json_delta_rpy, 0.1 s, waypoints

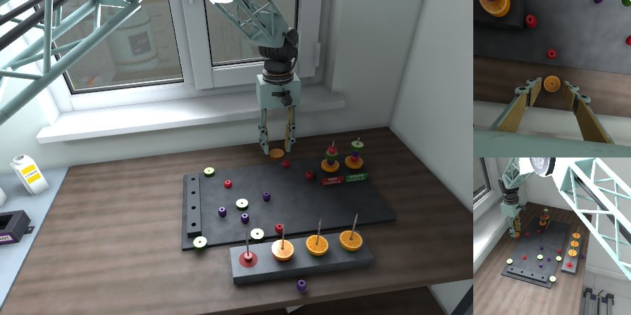R 1028 -125 44, 0 0 -100, -53 85 0, 60. Base. Camera 218 -412 659, 69 38 -61, 43 -90 -7

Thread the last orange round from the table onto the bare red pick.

{"arm": {"position": {"x": 0.4, "y": 0.5, "z": -16.2}, "rotation": {"roll": 0.1, "pitch": 0.2, "yaw": -0.3}}, "base": {"forward": -0.1, "left": 0.2, "turn_left": 0.0}}
